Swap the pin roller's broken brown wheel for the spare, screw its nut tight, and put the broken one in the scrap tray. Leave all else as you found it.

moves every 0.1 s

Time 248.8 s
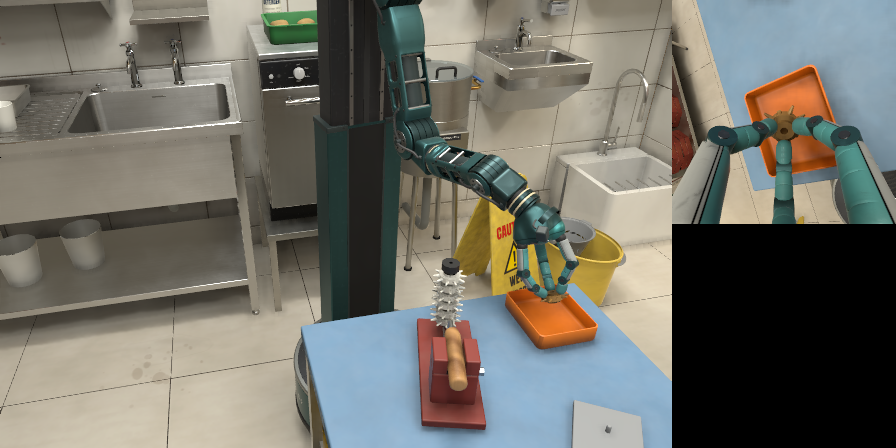C530 R602662468523588459430544556020t500483653i517510653m484509653e547622565

R499525502
R499518501
R499512501
R499506502
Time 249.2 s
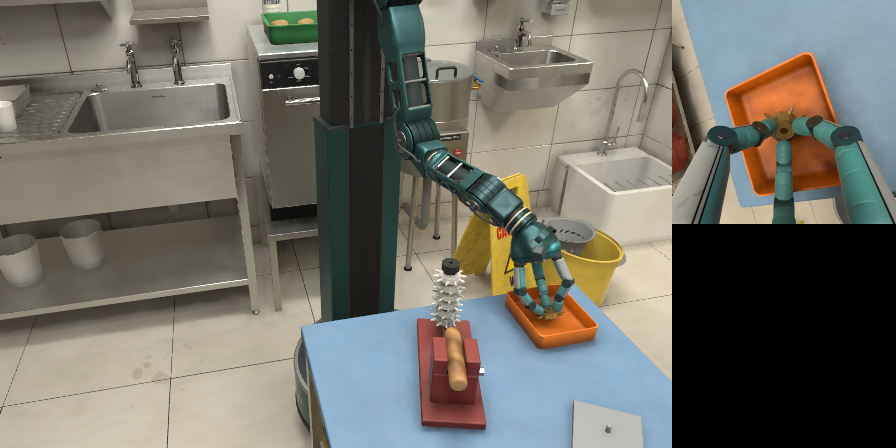C530 R602672468523588459430544556020t500483653i517510653m484509653e547622564

R499501502
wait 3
Rt500509496i489494495
Rt500506497i492495496m508496496
Rt500500498i498499498m501499498
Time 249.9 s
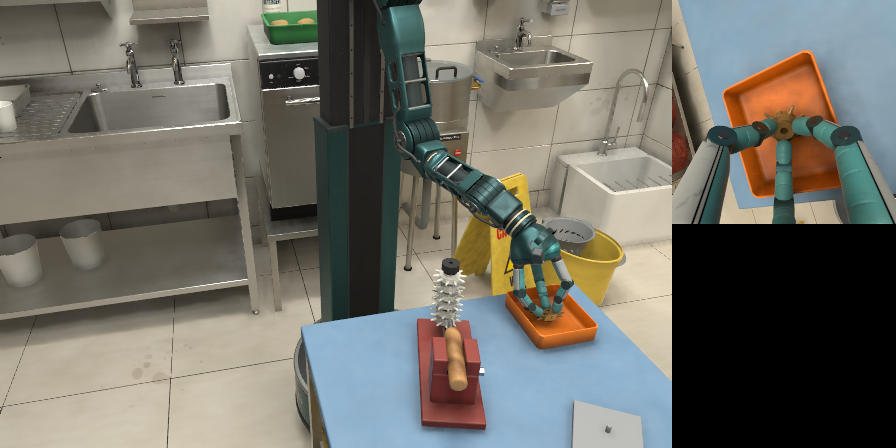C530 R602673468523588459430544556020t500483653i517510653m484509653e547622564

Rt500496499i502501499m497502499
Rt500495500i503501500m496502500
hold
R499498502
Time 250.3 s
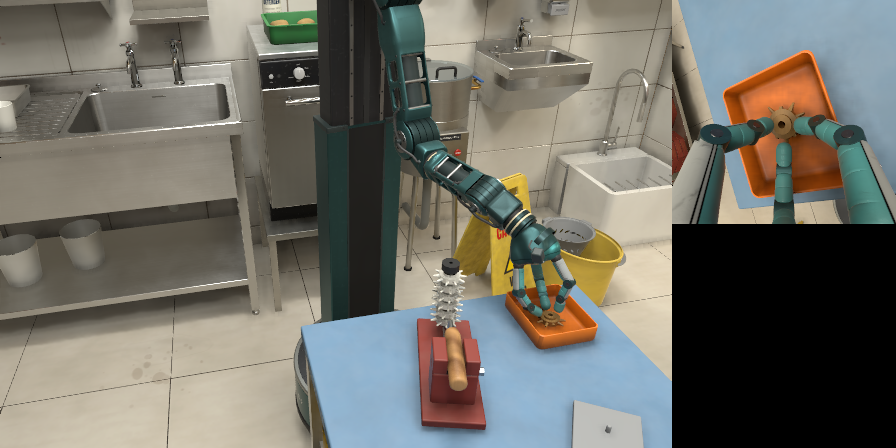C530 R602673468523588459430545556027t500478652i519511652m481511652e547622564

R499491502
R499482502
R500475501
R499471502
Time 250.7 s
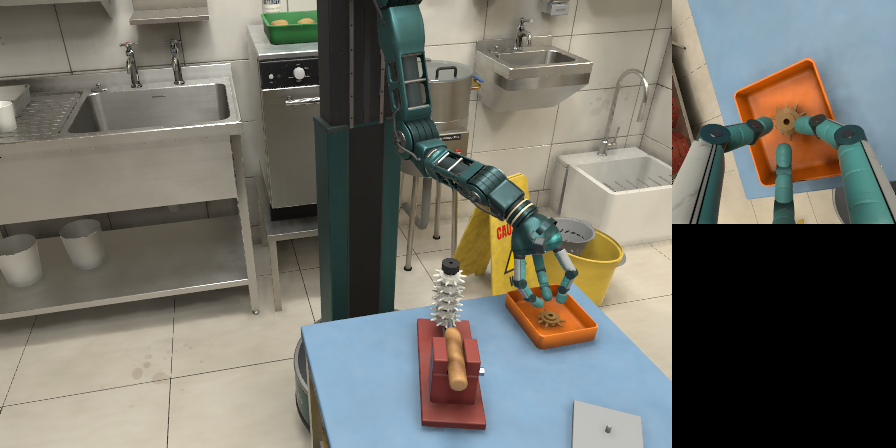C530 R602668468523588458430545556028t500477652i519511653m481511653e547623565

R498470505499500499500
R495471509498500498500
R490471518495500497500
R484473526493500497500
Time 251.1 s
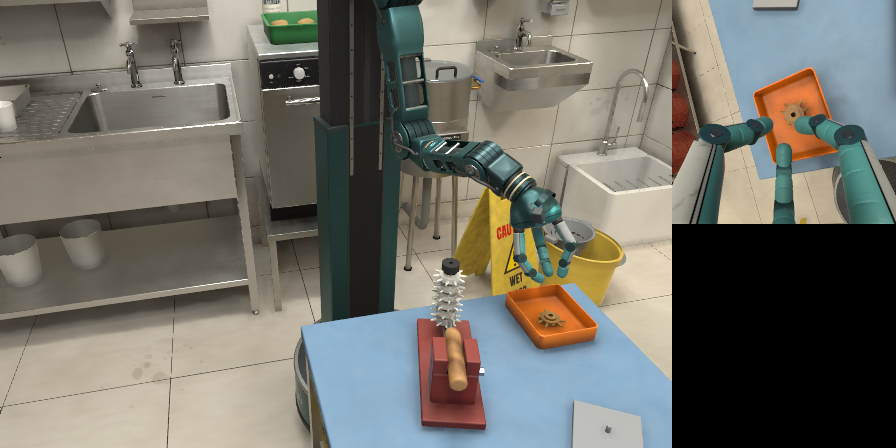C530 R600653472525586455431549554028t500477652i519511653m481511653e545624569

R482479530
R483484530501500500500
R487490524504500502500
R491495516504500502500
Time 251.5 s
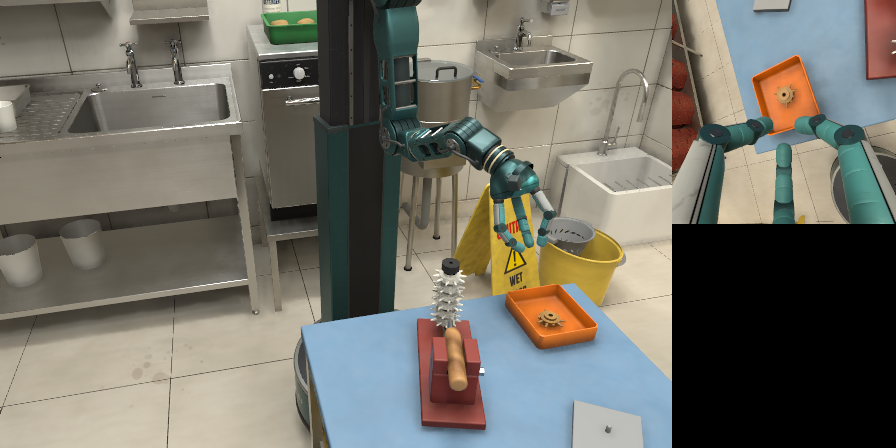C530 R594646483526584453432550553028t500477652i519511653m481511653e540626580

R495499508503500501500
R497500503501500501500
hold
hold
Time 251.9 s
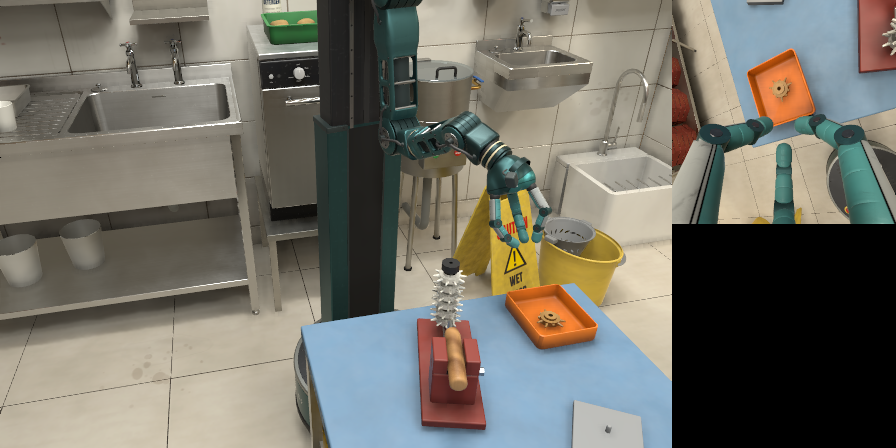C530 R592645485524586456431547555028t500477652i519511653m481511653e540626580

hold
hold
hold
hold
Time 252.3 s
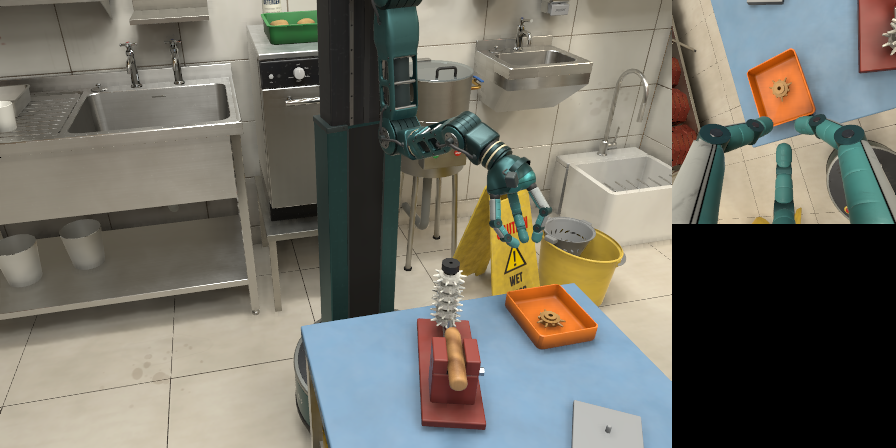C530 R592645485524586456431547555028t500477652i519511653m481511653e540626580

hold
hold
hold
hold
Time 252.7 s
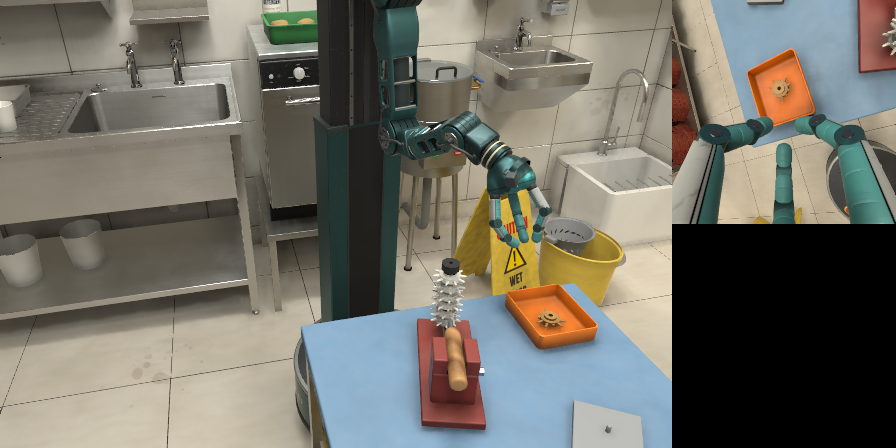C530 R592645485524586456431547555028t500477652i519511653m481511653e540626580

done
